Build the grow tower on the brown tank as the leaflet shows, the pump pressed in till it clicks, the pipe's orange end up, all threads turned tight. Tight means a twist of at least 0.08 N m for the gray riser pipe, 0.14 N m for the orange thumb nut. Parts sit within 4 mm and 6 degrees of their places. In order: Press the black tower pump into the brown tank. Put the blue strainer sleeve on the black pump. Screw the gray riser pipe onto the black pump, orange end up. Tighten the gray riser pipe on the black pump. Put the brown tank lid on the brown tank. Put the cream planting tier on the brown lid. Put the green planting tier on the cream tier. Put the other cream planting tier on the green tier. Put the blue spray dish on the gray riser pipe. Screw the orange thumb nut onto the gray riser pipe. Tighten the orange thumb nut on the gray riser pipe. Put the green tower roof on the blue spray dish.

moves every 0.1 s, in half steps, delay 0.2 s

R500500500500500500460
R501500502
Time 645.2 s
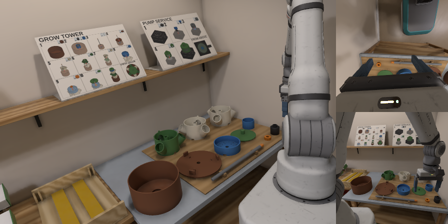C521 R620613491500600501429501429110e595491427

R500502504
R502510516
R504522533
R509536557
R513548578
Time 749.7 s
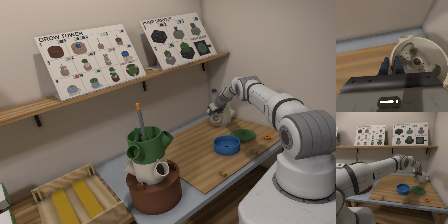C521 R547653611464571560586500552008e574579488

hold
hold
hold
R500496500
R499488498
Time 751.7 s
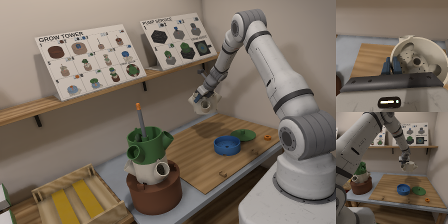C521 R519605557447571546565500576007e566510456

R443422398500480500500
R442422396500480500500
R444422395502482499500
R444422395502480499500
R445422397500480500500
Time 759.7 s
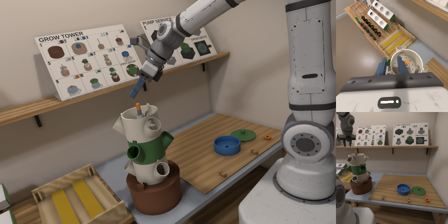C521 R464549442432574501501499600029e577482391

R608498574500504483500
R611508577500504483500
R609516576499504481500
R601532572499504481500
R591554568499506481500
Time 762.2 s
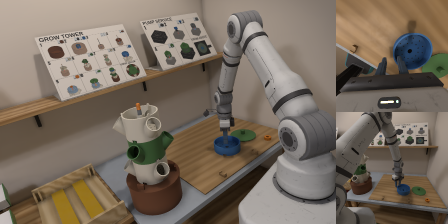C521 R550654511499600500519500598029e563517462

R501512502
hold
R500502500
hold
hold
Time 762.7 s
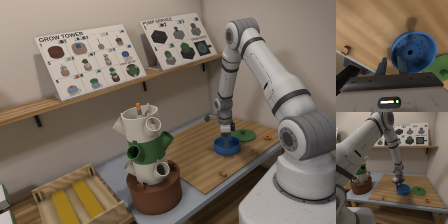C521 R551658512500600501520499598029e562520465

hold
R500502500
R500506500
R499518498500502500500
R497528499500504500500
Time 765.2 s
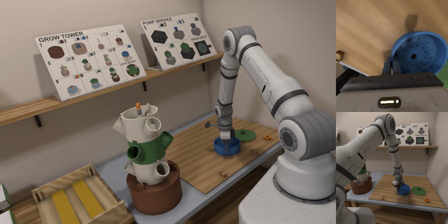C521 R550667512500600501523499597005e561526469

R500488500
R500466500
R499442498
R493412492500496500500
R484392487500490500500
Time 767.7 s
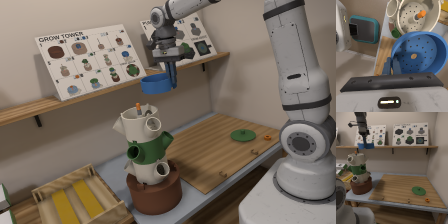C521 R492552462500600501410499544005e563485403

R435524448500474500500
R456532464501482502500
R478532481
R491522493
R499512498
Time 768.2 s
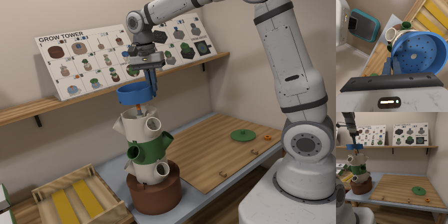C521 R477556450500600501403499524005e556486403

R500506500
hold
hold
hold
R499498498500502500500
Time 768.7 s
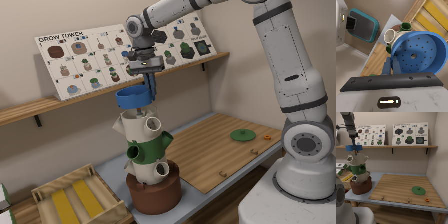C521 R477558450499600500403499525005e556486403

R499498496500508500500
R497500493500514500500
R496502491500518500500
R494500490499520503500
R495500491499520503500
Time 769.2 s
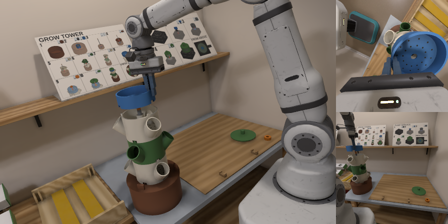C521 R476558449500600500405500533005e556486403

R495500491500520500500
R496500489500520500500
R494500490500520500500
R496500489500520500500
R496502489500520500500
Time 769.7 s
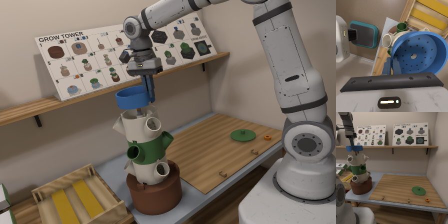C521 R475559446499600500413499549005e556486402

R494502490500520500500
R495500491501520502500
R495500491501520502500
R496502491500516500500
R497504493500512500500
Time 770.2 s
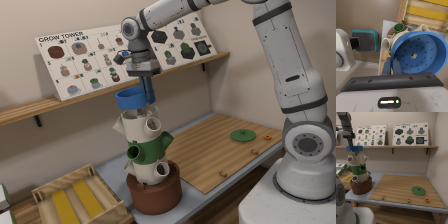C521 R473559444499600500423499564005e555486401

R496506495500508500500
R499508498
R500510500
R501512502
R500510500
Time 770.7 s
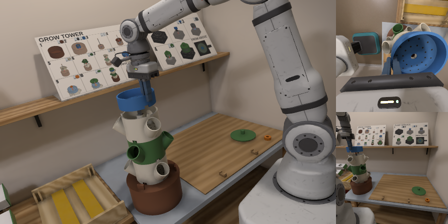C521 R473561443499600500427499569005e555487401

R500508500
R500506500
hold
hold
hold
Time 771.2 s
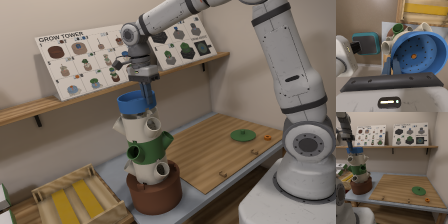C521 R473563443499600500427499569005e554487402

R502500499
R500504500
R500510500
R500516500
R502520499
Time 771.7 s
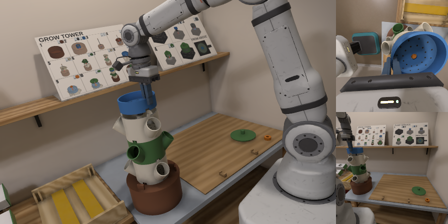C521 R473564443499600500427499569005e554487402

R502520499
R500514500
R500508500
hold
hold
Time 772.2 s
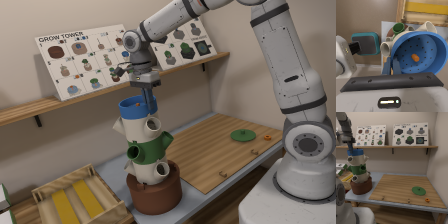C521 R473568443499600500427499569005e553487402

R500500500
hold
hold
hold
R500500500500500500522
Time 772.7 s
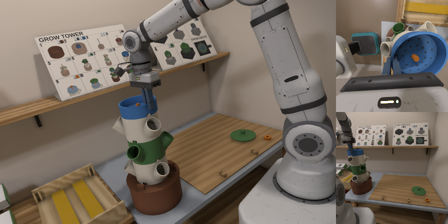C521 R473568443499600500427499569005e553487402

hold
hold
hold
hold
hold
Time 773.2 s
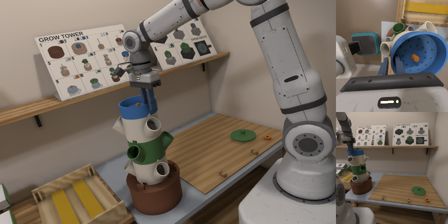C521 R473568443499600500427499569027e553487402

hold
hold
R500496500
R501490497
R506474493500498500500
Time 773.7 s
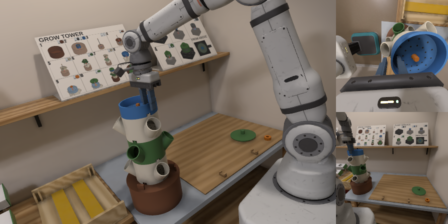C521 R473568443499600500427499569027e553487402

R515458488500492500529
R531450481500480500500
R550454479500470500500
R569480490500458500500
R583510510500450500500
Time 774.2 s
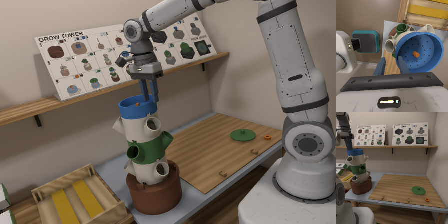C521 R479559440499600500419499559044e561485398

R590540538500446500500
R592558559500444500500
R591568570499442498500
R593572573499442498500
R593572573502444499500
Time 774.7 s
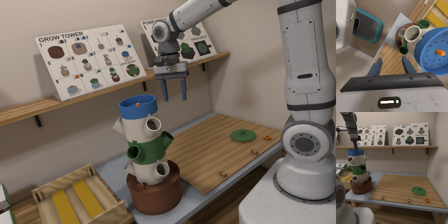C521 R501569449499600500401499516056e572483395

R593572573502444499500
R591572574502442499500
R592572576502442499500
R592572576502444499500
R593572573501444497500
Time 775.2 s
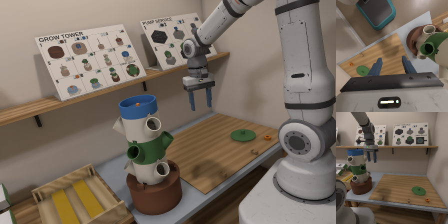C521 R524587468498600500406498466056e571484402

R591572574501442497500
R592572576502442499500
R594572575502444499500
R594572575502444499500
R592572576502442499500
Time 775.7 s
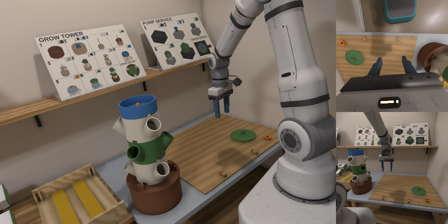C521 R548605487499600500434499425056e571488419

R592572578502442499500
R594572575504444499500
R594574575504444499500
R592574576501442497500
R592574576501442497500
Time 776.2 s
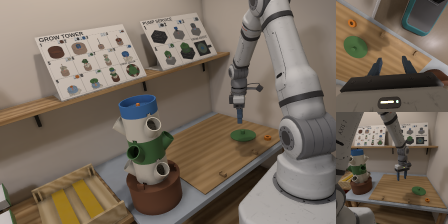C521 R572624506499600501478500402056e577498442

R592572576502442499500
R594572575502444499500
R594572577502444499500
R592574576502444499500
R585574570502446499500
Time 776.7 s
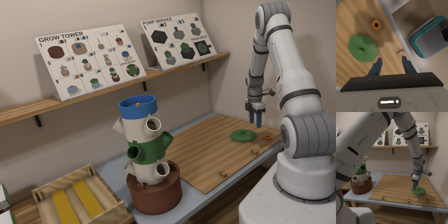C521 R595642525499600500528501404056e589515462

R576574563501452497500
R557570548501464497500
R536562533502478499500
R517544517502488499500
R507528508
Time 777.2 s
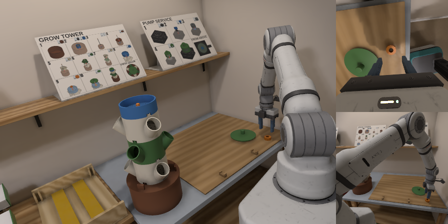C521 R612660538500600500561500421056e599535474

R501514504
R501506502
hold
hold
hold
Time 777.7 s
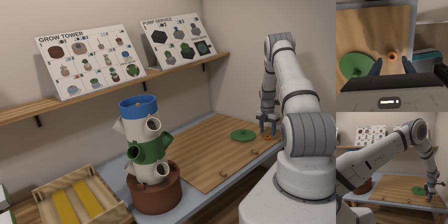C521 R613663540500600501562501422056e600538476

R500502500
R500506500
R500516500
R500524500
R500530500
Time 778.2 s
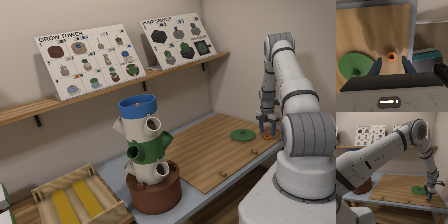C521 R613665540500600501562501422056e600539477

R500528500
R500522500
R500510500
R500502500
R500500500500500500460
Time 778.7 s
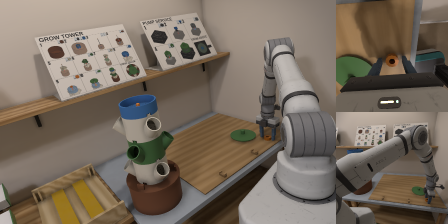C521 R613671540500600501562501422056e600543478

R500500500500500500460
R500500500500500500460
R500500500500500500460
R500500500500500500460
R500500500500500500464
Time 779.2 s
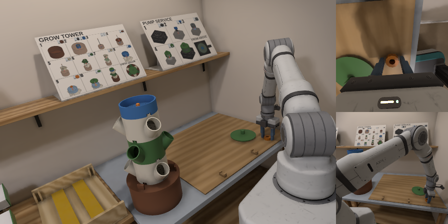C521 R613671540500600501562501422035e600544478

hold
hold
hold
hold
R499496498
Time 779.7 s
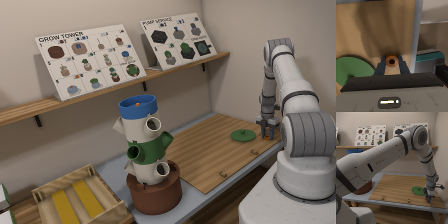C521 R613671540500600501562501422034e600544478

R499488498
R492468497500498500500
R483450489500494500500
R462428478500488500500
R440416467500482500500
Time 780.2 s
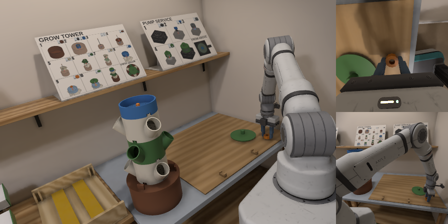C521 R612665539500600501564501423034e599539476

R419410458498476501500
R409412449498472501500
R404414447498470501500
R402414446500470500500
R402416446498470501500
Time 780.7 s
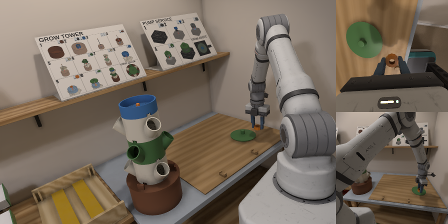C521 R592644528500600501578501438034e587517464

R402416446498470501500
R402416446498470501500
R402414446501470502500
R402414446499470503500
R402414446498470501500
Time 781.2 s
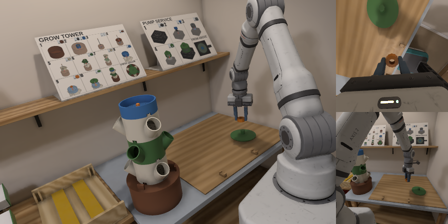C521 R567622514500600501592500461034e574500445

R400414447498470501500
R400414447500470500500
R402414446498470501500
R402416446498470501500
R401416449498470501500
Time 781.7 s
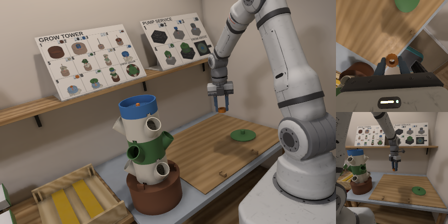C521 R542600499500600501599500487034e567491426

R400414447499470503500
R400414447499470503500
R400414447500470500500
R401414449500470500500
R401414449498470501500
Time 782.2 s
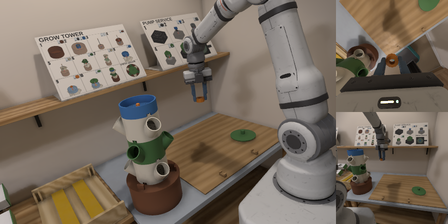C521 R517578485500600501599500513034e564487413

R402414446498470501500
R400416447498470501500
R397422446499470503500
R397432446499472503500
R394454443500472500500
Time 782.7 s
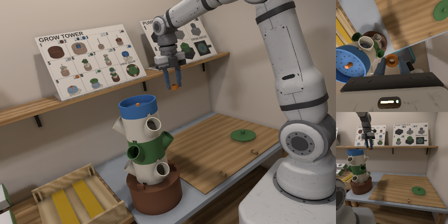C521 R491557471499600500592500539034e559487408

R391476440500472500500
R397504444500474500500
R413526452498478501500
R440546467498484501500
R465554481
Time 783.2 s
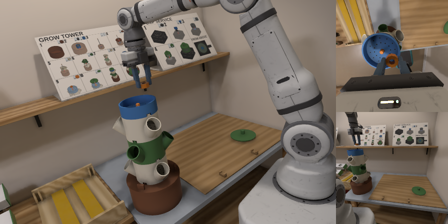C521 R465553457500600500580500559034e545491409

R486544492501496502500
R497530497
R502516499
hold
hold
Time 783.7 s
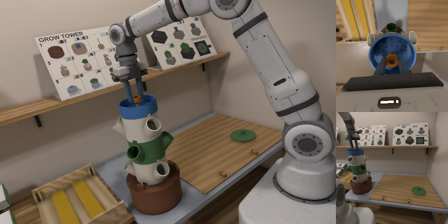C521 R461563454499600500578501563034e542493410

R500500500
hold
hold
R500500500
R501504502
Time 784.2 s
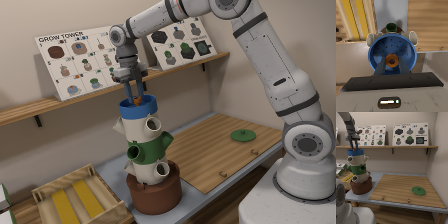C521 R461563454499600500578501563034e542493410

R501508502
R501510502
R500512500
R500512500
R500512500
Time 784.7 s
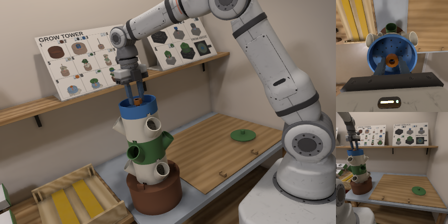C521 R461565455499600500578501563034e541493410

R500510500
R500508500
R500506500
R502504499
R502504499
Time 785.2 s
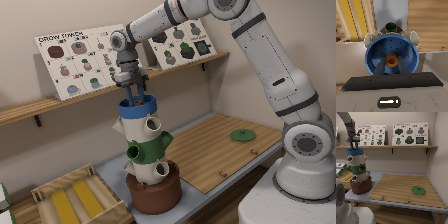C521 R461567455499600500578501563034e541493410

R500506500
R500508500
R500500500
hold
hold
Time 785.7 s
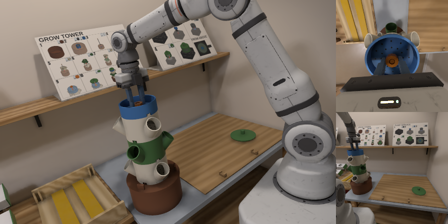C521 R461568454499600500578501563034e541493410

hold
hold
hold
R500500500500546500500
R500500500500592500500
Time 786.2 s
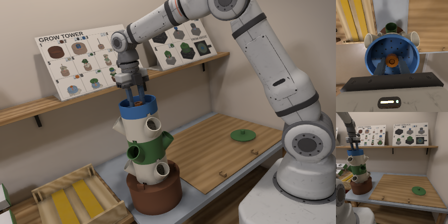C521 R461568455499600500578501563034e541493410

R500500500500614500500
R500500500500614500500
R500500500500614500500
R500500500500614500500
R500500500500614500500
